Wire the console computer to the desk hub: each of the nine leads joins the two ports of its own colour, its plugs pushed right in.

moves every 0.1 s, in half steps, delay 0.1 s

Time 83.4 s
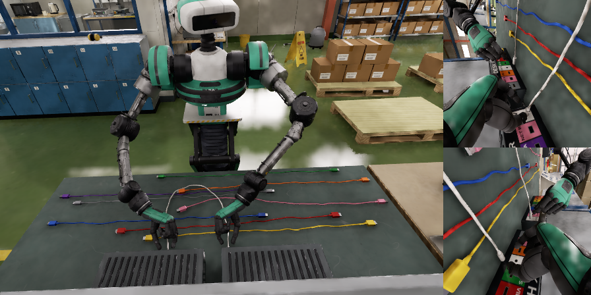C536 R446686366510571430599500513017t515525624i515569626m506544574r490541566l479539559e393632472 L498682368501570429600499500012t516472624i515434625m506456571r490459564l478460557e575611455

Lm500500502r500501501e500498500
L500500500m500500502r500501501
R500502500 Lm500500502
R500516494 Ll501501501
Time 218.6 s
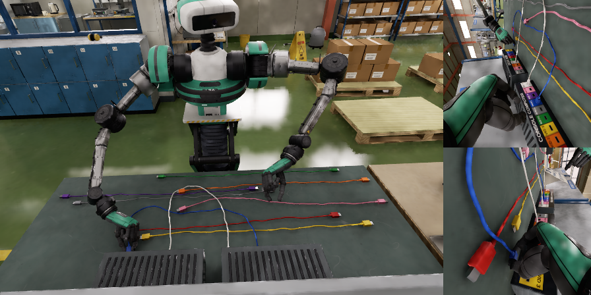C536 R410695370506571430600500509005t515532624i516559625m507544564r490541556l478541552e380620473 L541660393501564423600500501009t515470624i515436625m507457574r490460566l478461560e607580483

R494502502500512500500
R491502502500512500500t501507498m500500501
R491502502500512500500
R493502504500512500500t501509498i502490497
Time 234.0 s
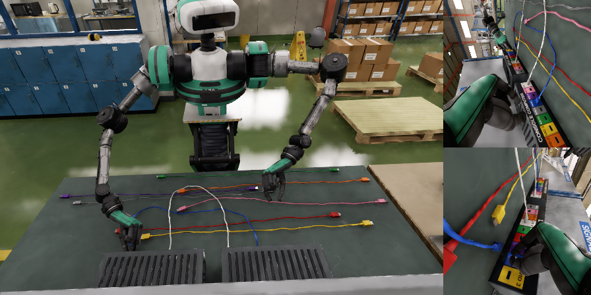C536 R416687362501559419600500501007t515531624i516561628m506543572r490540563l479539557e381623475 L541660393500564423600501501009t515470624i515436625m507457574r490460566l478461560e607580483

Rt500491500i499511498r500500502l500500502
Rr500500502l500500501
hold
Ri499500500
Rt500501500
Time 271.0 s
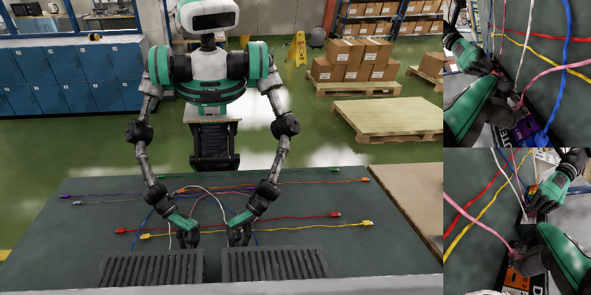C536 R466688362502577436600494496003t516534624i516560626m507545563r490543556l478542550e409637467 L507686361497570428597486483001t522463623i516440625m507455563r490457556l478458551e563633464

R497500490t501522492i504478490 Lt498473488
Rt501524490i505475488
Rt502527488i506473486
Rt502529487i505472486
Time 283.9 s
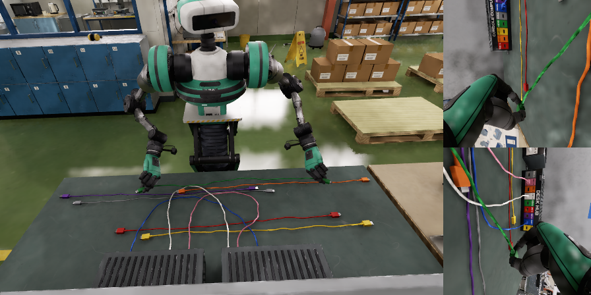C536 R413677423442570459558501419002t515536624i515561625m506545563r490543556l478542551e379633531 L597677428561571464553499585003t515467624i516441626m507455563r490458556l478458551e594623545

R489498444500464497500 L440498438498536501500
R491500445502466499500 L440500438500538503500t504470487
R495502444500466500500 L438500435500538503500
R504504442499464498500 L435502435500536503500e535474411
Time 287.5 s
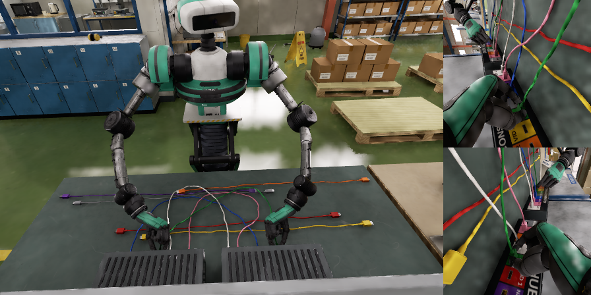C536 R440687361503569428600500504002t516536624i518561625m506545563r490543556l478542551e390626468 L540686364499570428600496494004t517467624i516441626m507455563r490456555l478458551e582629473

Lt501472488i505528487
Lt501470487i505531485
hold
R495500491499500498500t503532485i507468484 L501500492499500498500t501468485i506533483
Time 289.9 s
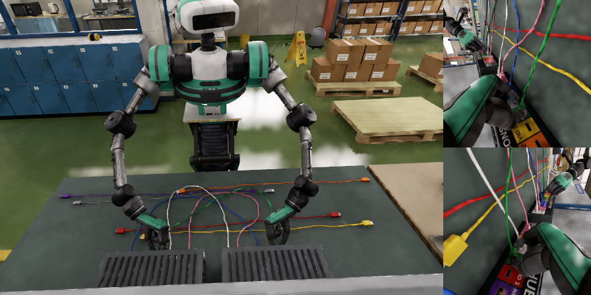C536 R440687361504570428599509514002t517537624i516561625m506545563r490543556l478542551e393625465 L540685363498570428598487484002t519465624i516441626m507455563r490456555l478458551e580627469

R497502474498498504500 L502502475499502496500
L502502475
hold
hold
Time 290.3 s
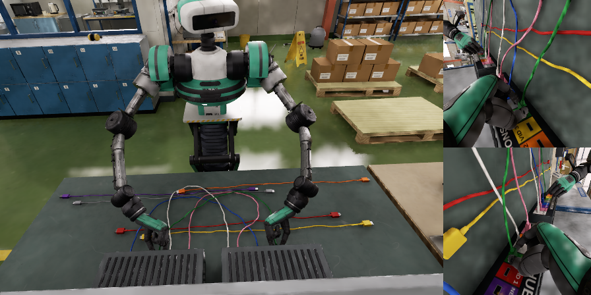C536 R440687359504569428598511516001t519537623i516562625m506545563r490543556l478542551e394625463 L539685362499570429597484482001t524464623i516440626m507455563r490456555l478458551e579626468

hold
R498502491 L506502479497500500500
R499500498 L509502477499500498500
R499500498 L509502477499500498500
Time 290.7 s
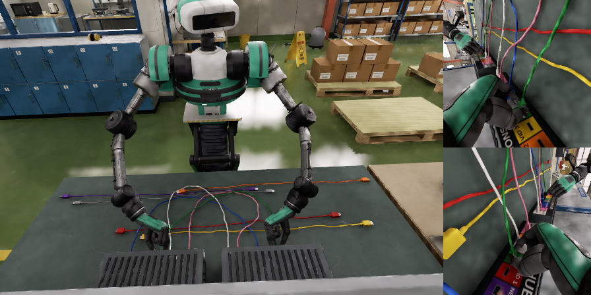C536 R440686359504569428598512516001t519538623i516562626m506545563r490543556l478542551e393625464 L539685362498570429597484482001t524463623i515440626m507455563r490456555l478458551e579626468

L509502482499500498500
R500500497 L509500482497500497500
R500500497501500502500 L509500479
L507502481499500498500
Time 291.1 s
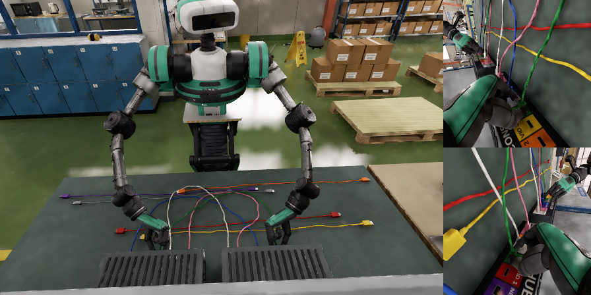C536 R440686360503569428598512516001t519537623i516562626m506545563r490543556l478542551e393625464 L540685361498570429596482480000t524462622i515439626m507455563r490456555l478458551e578626467

L507502481
Rt501533483i507464480
L506502482
hold
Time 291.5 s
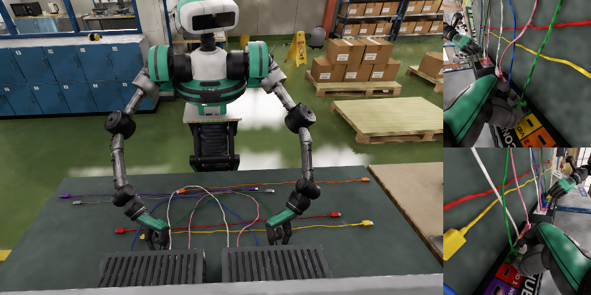C536 R440686360503569428598512516001t519537624i515562625m506545563r490543556l478542551e393624464 L540685361498570429596482479000t525461622i515438626m507455563r490456555l478458551e578626466

hold
L506500482
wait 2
L507500481
hold
L506502482
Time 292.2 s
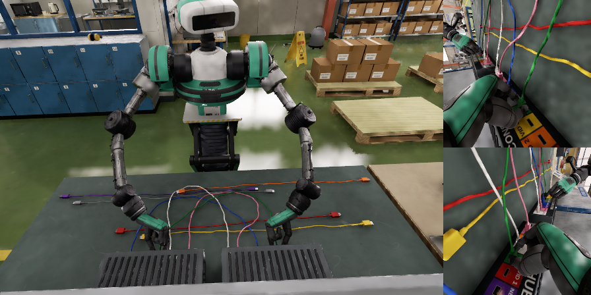C536 R440686360503569428598512516001t519537624i515562625m506545563r490543556l478542551e393624464 L540685360498571429596482479000t525461622i515438626m507455563r490456555l478458551e577625466

L503502482
L503500482
Rt500533483
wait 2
R499500498t499518493i503480493 L502500490t497485494i504522492
R498500501t501500500i500499500 L500500497t499500500i500501500
Rt500499500i500501500 L499500498497498500500t500501500i500499500
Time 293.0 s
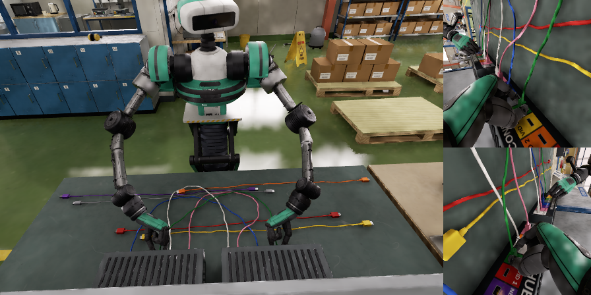C536 R440686360503569428598512516003t518536624i515563626m506545563r490543556l478542551e392624464 L540685360498570429596482479001t526462622i515437626m507455563r490456555l478458551e578626467

Rt500498500i500501500 Lt500501500i500499500
Ri500501499 Lt500501500i500498500
Rt500498500 Lt499502500
R500496506505506496500 L498498504500494506500i499498499
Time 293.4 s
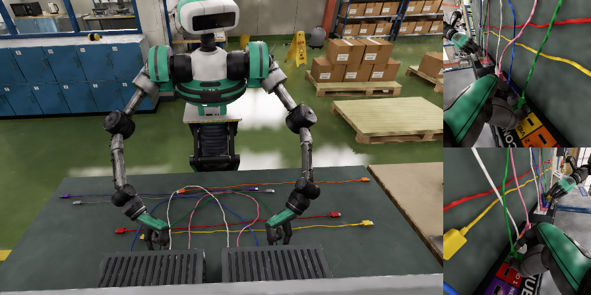C536 R440686360503569428598512516006t518534624i515566625m506545563r490543556l478542551e392624464 L540685360498569428596481480004t526464623i515435626m507455563r490456555l478458551e578626467

R500494513512512493500 L499496511501488510500t499501499
R501492517518514490500 L500494516502484514500
R500486518521516490500e484482500 L500494516502482514500
R499476524521516490500t499498500m500500502r500499501l500499501e474474503 L500494516500482516500
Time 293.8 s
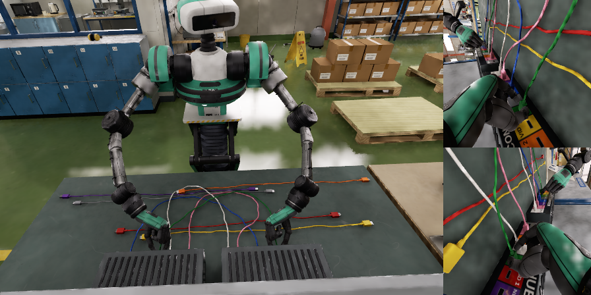C536 R440685363501576435600505508007t518533624i515566625m506545563r490543556l478542551e390623465 L540684362500570429599489489007t525466622i515433626m507455563r490456555l478458551e581627470

R500464534520514493500t498497500i500498500m500501504r500500503 L500488518500484516500t499500500m500500501r500500501
R498452544520514496500m500499506r500499504l501498505 L500466534502486512500t495502502i500502500m500499504r500501502l500501501
R497448547519516497500t498498500m500497506r501497505l501499504 L504444546501488507500t493503502m500501507r500502506l501502505
R496464532517522499500m500499506r500498506 L524448548498482504500t493504502m500501504r500502507l500501504
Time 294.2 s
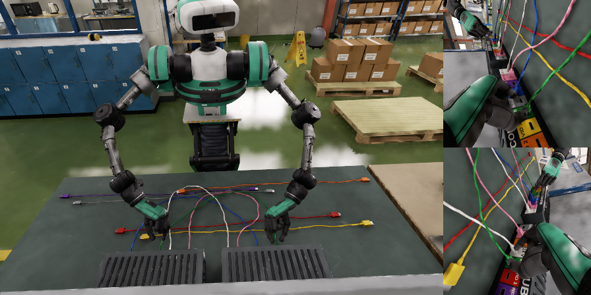C536 R439676372497585448600500495009t516530624i515564625m507544569r490542560l479540555e380615469 L541678369502571429600499502008t521467623i515434626m507455567r490458558l478460552e590626479

R494488518517528499500m500500505r500500503l501499503 L545466541498472501500t495503501i500502500m499501506r500501504l500501503
R494500508516532497500r500500503 L556488526501466502500m499501504r500500502l501502503
R494504505513534497500r500500502l500499503 L558502516501464502500t498501501r500500502
R493504504510534497500 L557506512500462500500m500500502l501501502
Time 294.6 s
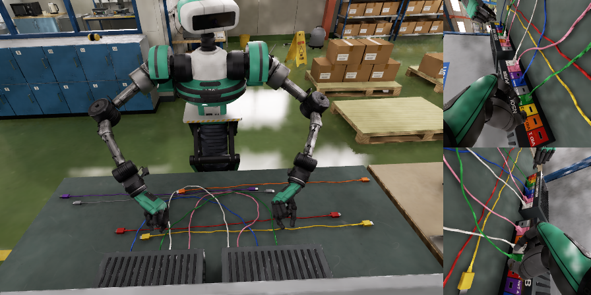C536 R438675375489590458597500476009t516530624i515564625m507543573r490541564l479539558e378613469 L551674376516571431598500522009t516470624i515436626m506457572r490459563l479462557e598621487

R492504506509532498500r500500501 L557504512498462501500t499500500m500500502r500500502l500500501
R491506508506532498500 L560504512498464501500l500499501
R494506508504532499500 L561506511500464500500r500501501
R495506507500532500500 L560508510502462499500r500501501l500499501
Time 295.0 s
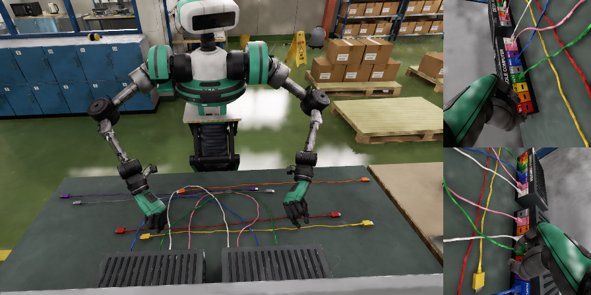C536 R436676377482592466589500454009t516530624i515564625m507543574r490540566l478538559e377612470 L564675378533571438588500547009t515470624i515436626m506457574r490459565l479462558e600621494

R494506505498532501500 L560508510502462499500
R492506506497532503500 L561506511499462498500l500500501
R494506508494532505500 L561506511499462498500
R494504508492534506500 L561508511500462500500
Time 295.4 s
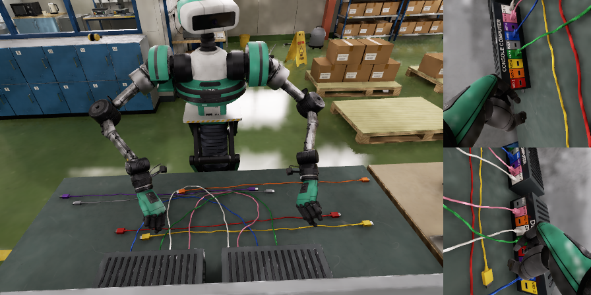C536 R434678378473592470575500434009t516530624i515564625m507543574r490540566l478538559e377615472 L578677381549571450572500570009t515470624i515436626m506457574r490460566l479461559e598627500

R494504508492534509500 L563508510500462500500e484522509
R494506505492532512500 L562508508500462497500
R494508505490532513500e516518494 L562506508500462497500
R495508507489532515500 L560508510500462500500
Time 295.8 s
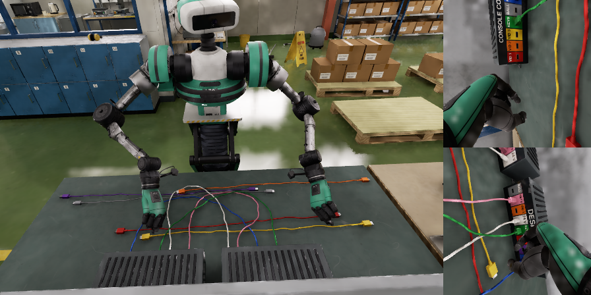C536 R432679380460588473557501418009t516530624i515564625m507543574r490540566l478539559e379619473 L592678383562571465549500587009t515470624i515436626m506457574r490460566l479461560e595632502

R494508508490532516500 L561508511500462500500
R494512508491532518500 L566510510502462499500
R494518508494532518500 L571512511500464497500
R494524508495532519500 L577520511499464498500
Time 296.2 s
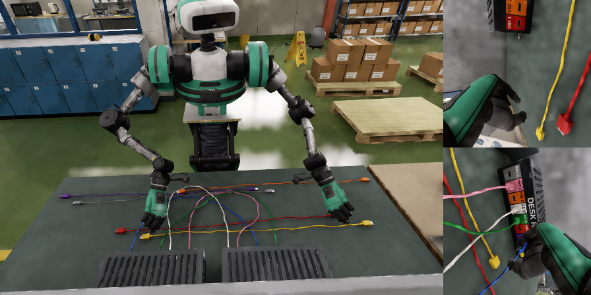C536 R430681382443580480533500406009t516530624i515564625m507543574r490540566l478539559e387626471 L609681387569571486520500598009t515470624i515436626m506457574r490460566l479461560e590637500

R492526506495530519500 L578526513500464500500
R495522507496524517500 L569524510500470500500
R495518507497518513500 L552518509500480497500
L528508505500490497500
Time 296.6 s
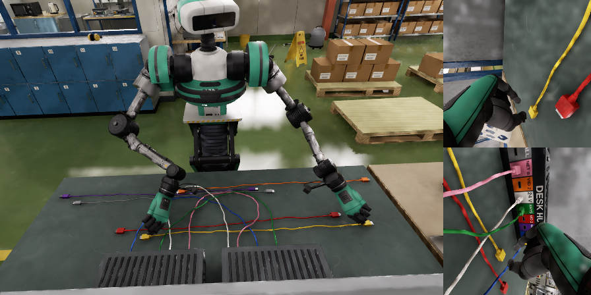C536 R428686383432572489517500401009t516530624i515564625m507543574r490540566l478539559e394630468 L622686389570571501499500600009t515470624i515436626m506457574r490460566l479461560e587638497

R498502501500502503500 L507502502500496500500
hold
R500500500
R499502498t499496500i500504500 L502502499t500502500i500498500
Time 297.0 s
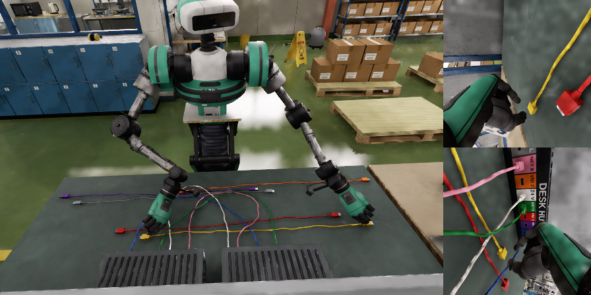C536 R428686384430571490514500401009t516530624i515564625m507543574r490540566l478539559e396631468 L624686390570571503496500600009t515470624i515436626m506457574r490460566l479461560e586638496

R495516494500498500500t499492500i500508500 L507514499500498500500t500508500i500492500
R491530489 L512528498499496498500
R491534489500498500500 L510532497499496498500
R494532492 L506530498
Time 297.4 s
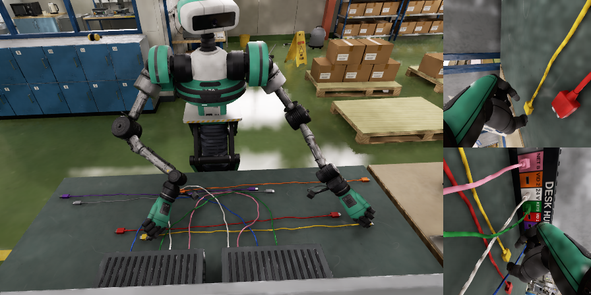C536 R427691382430571490515500401020t515523624i515571625m507544574r490540566l478539559e397631468 L626690389571570504494500600019t515477624i515429626m506457574r490460566l479461560e585639495

R496526498 L503526500
R498518501500498500500 L501520502
R501510502 L500510500
hold
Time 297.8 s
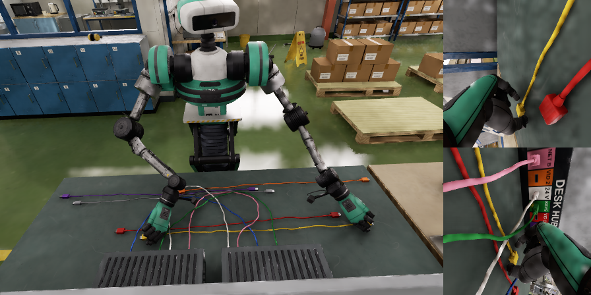C536 R426695381430570489516500401021t514522624i515572625m507544574r490540566l478539559e398633468 L627695389571570504494501600020t515478624i515428626m506457574r490460566l479461560e583640493

R500506500500500500500t501499501
hold
Ri501500501
Rt502503500i501498500 Lt501497500i500503500
R497504500t502506500i501496500 L501502502501504502500t501495500i500506500
R497502500502502499500i501495500 L503500500501506502500
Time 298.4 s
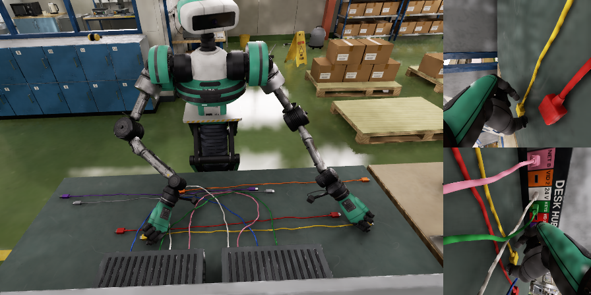C536 R426695381430570488516499401020t513522625i515571625m507544574r490540566l478539559e398633468 L627695389571570504494501600020t514478624i515429626m506457574r490460566l479461560e583640493

Rt501506500i500495500 L502500499t501495500i501507500
R497502500t501505500i500495500 Lt501496500i501507500
Rt501505500i500494500 L500500500t501496500i501507500
Rt501505500i501494500 Lt500496500i501508499
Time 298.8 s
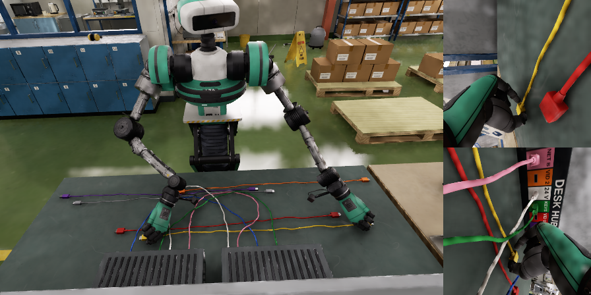C536 R426695381430571489515500401013t514528625i515568626m507543574r490540566l478539559e398633468 L627695389571571502496500600011t515472624i515435626m506457574r490460566l479461560e584640494

Rt501505500i501494500 Lt500496500i501508499
Rt501505500i501493500 Lt500495499i501508498
Rt501505498i501493498 Lt501488496i502513495m500500497r500500497l501499498
Rt502511496i502488496m500500498r500500498l501501498 Lt502483494i503518493
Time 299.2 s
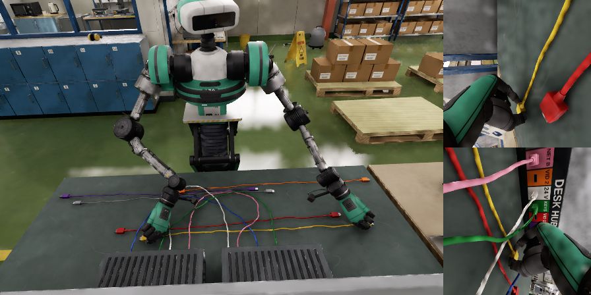C536 R426695381430571489515499401007t514532625i515565627m507544574r490540566l478539559e398633468 L627694389571571502496500600008t515471625i515439626m506457574r490460566l479461559e584640494

R497504503t502516494i503482493m500500497r500500497 Li503517494m500500497r500500497l501500497
Rt502516495m500500497l501501497 Lt502483495i503517494m500500497r500500497l500500498
Rt502516495m500500497r500500497 Lm500500497r500500497l500500498
Rm500500497r500500497l500500498 Lm500500497r500500497l500500498
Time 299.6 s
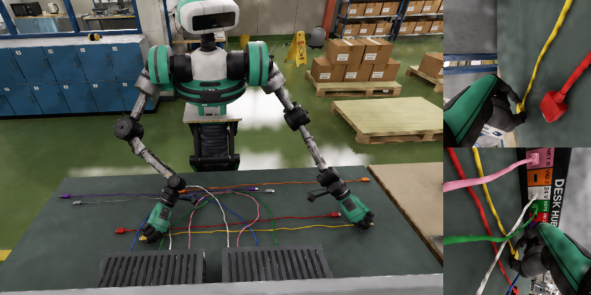C536 R426695381430571489515499401006t515533624i515563626m507544571r490541563l479540557e398633468 L627695389571571502496500600007t515470624i515440626m506457570r490460562l479461556e584640494

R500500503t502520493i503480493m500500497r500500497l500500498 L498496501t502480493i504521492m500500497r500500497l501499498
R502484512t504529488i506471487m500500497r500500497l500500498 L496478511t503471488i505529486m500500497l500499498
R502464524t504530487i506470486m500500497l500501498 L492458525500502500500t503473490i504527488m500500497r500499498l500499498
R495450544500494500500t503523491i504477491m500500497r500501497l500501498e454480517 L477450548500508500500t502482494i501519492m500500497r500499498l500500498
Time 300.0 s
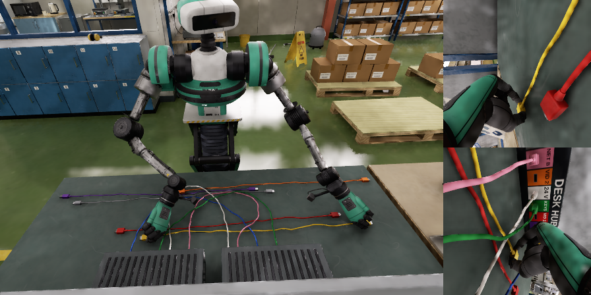C536 R426694382430571489515500401005t515533624i515563625m507544567r490540560l479540554e397633468 L627693390571571503496500600006t515469624i518440626m506456567r490460559l479460554e585639495

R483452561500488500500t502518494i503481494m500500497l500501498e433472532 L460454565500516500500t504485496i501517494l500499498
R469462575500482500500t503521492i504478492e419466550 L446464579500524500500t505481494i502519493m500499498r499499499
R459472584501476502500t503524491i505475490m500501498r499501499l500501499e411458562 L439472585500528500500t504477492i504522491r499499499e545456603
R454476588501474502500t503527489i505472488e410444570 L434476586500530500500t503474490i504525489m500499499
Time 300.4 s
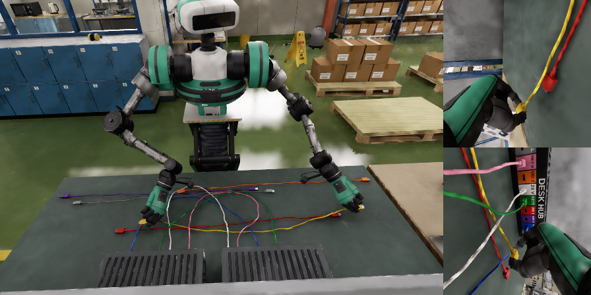C536 R423685394432571483523499403005t515533624i515563626m507544564r490541557l478541552e384627475 L619684402571571494508500600007t516470624i516440626m506456564r490459557l478459551e593635513

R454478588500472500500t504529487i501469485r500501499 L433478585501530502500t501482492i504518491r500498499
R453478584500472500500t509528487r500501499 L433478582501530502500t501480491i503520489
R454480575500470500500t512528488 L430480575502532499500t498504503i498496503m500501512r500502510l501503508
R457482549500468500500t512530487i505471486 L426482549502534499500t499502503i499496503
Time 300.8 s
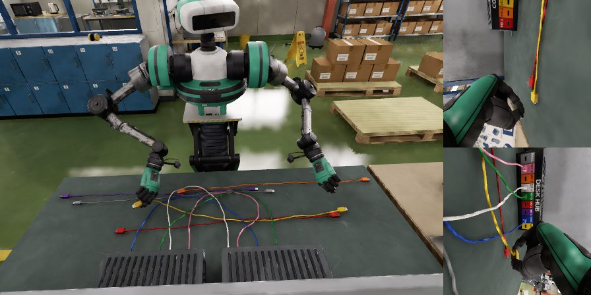C536 R414680412436571469543500410005t510533624i516562625m507545563r490542556l478542551e367613491 L605679420567571479530501595000t516460622i517451622m506455563r490457556l478458551e599624533

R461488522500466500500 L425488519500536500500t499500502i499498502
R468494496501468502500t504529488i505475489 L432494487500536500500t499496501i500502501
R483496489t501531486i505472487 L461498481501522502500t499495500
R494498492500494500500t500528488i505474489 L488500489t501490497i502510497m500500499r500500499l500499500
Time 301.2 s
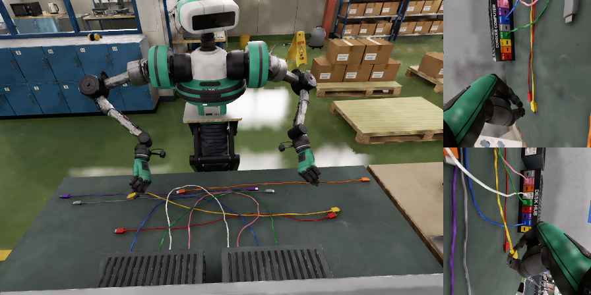C536 R406677418445570455563500423006t519533624i515562625m507545563r490543556l478542551e359597502 L589676425560570462554500584000t515461625i516447626m506456574r490460566l479462559e601616539

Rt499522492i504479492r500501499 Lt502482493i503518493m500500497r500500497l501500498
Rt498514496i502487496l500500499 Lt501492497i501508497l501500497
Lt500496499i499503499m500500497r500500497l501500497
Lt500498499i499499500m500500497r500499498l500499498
